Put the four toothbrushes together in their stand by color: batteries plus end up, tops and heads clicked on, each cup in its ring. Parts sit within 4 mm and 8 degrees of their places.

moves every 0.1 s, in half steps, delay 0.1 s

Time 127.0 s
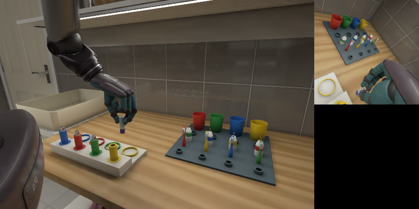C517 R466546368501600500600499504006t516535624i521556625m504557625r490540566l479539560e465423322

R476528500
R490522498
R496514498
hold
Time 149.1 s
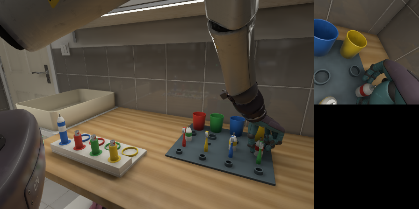C517 R577578379500600500595500530030t516524624i522569626m505569626r490540566l479539560e514468314

Rm499494500
Rt500503500
Rt500505500i500496499
Rt500507500i500494499
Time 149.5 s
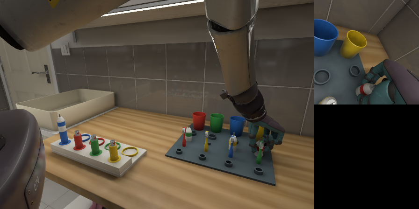C517 R577578379500600500595500530019t516528625i521562626m504561626r490540566l479539560e514468314

Rt500509499i500493498m500499499
Rt500510499i500492498m501499499
Rt500510497i500492497m501498498
hold
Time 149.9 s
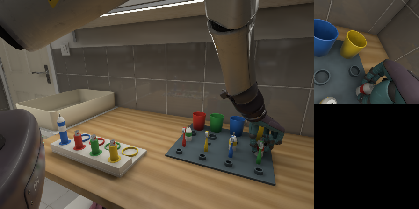C517 R577578380500600500595500530017t515529626i522561626m504562625r490540566l479539560e514467314

hold
hold
hold
R498484499
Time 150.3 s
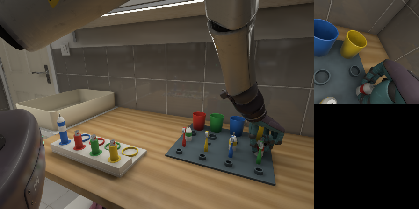C517 R577578379500600500595500530017t515529625i522561625m505562625r490540566l479539560e514468314

R496468498
R489444500
R475426498
R450412500
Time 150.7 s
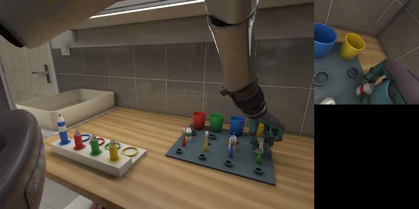C517 R577573380500600500595500530017t515529625i522561625m505562625r490540566l479539560e512462312

R423406501
R398412503
R383422503
R372434503
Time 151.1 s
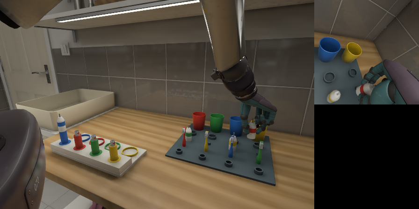C517 R565559380500600501595499530017t515529625i522561625m505562625r490540566l479539560e504448310

R365444504
R361454504
R359462504
R359468504
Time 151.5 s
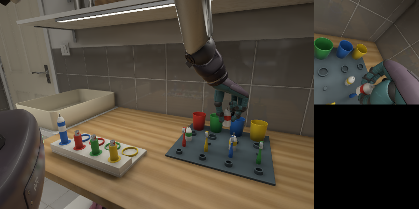C517 R543550381500600501595499530017t515529625i522561625m505562625r490540566l479539560e493436310

R357474503
R357480503
R356484505
R354488504
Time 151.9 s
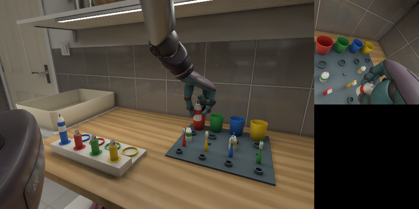C517 R520546382500600501595499530017t515529625i522561625m505562625r490540566l479539560e483429312

R354492504
R354496504
R355498502
R354500504
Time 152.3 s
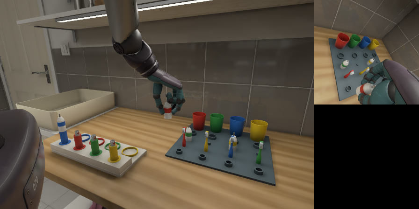C517 R497545383500600501595499530017t515529625i522561625m505562625r490540566l479539560e475425316

R355500502
R354498504
R355498502
R354498504
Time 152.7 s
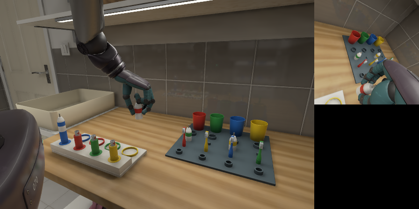C517 R474545384500600500595499530017t515529625i522561625m505562625r490540566l479539560e469425322

R354498504
R354500504
R357500503
R363502503
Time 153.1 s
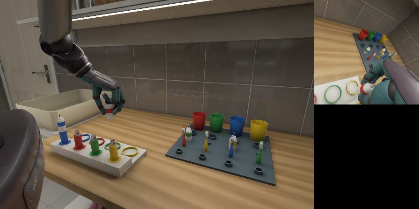C517 R447545386501600500595499530017t515529625i522561625m505562625r490540566l479539560e462428331

R375504502
R397508501
R421514500
R452522499
